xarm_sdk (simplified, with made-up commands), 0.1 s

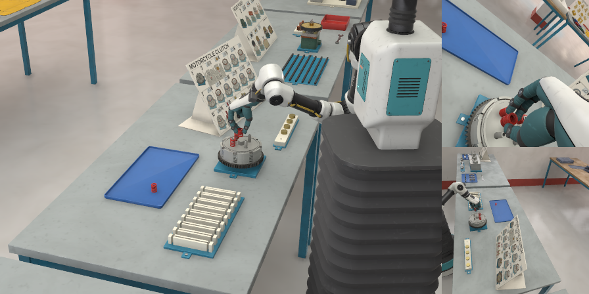R 356 -350 160, -5 -3 -100, 87 -50 -3, 11, tips 15 33 124, 24 60 125, 6 58 125, -10 43 56, -22 41 51. Base. Camera 517 1468 1054, -5 -88 -47, -100 5 1
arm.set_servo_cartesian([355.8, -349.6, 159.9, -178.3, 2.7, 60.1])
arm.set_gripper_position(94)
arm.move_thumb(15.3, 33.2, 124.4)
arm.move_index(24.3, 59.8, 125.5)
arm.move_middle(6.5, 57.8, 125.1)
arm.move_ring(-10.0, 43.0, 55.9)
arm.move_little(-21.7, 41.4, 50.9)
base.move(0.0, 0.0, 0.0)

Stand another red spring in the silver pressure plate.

arm.set_servo_cartesian([334.3, -359.3, 152.9, -179.9, 0.4, 51.0])
arm.set_gripper_position(0)
arm.move_thumb(16.3, 46.0, 120.5)
arm.move_index(23.1, 54.2, 123.7)
arm.move_middle(6.1, 52.1, 122.5)
arm.move_ring(-10.1, 43.2, 55.7)
arm.move_little(-21.3, 41.4, 50.9)
base.move(0.0, -0.2, 0.0)
